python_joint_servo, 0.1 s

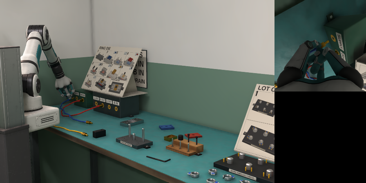R joints -37 45 76 -23 49 142, 660 360 61, 34 -12 -93, -4 -99 11, 2, tips 0 -8 144, -22 7 85, -4 -1 130, -5 13 145, 14 6 110. Torso joints 586. Base. Camera -1005 -1432 531, 79 59 -18, 60 -80 -1
arm.servo_j([-0.647, 0.789, 1.328, -0.406, 0.860, 2.481])
arm.gripper.move(0.002)
arm.move_thumb(0.000, -0.008, 0.144)
arm.move_index(-0.022, 0.007, 0.085)
arm.move_middle(-0.004, -0.001, 0.130)
arm.move_ring(-0.005, 0.013, 0.145)
arm.move_little(0.014, 0.006, 0.110)
torso.move(0.586)
base.move(0.000, 0.000, 0.000)

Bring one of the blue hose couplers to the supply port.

arm.servo_j([-0.642, 0.793, 1.324, -0.408, 0.851, 2.482])
arm.gripper.move(0.000)
arm.move_thumb(0.000, 0.001, 0.137)
arm.move_index(-0.020, 0.007, 0.093)
arm.move_middle(-0.004, -0.003, 0.129)
arm.move_ring(-0.001, 0.001, 0.137)
arm.move_little(0.020, 0.007, 0.096)
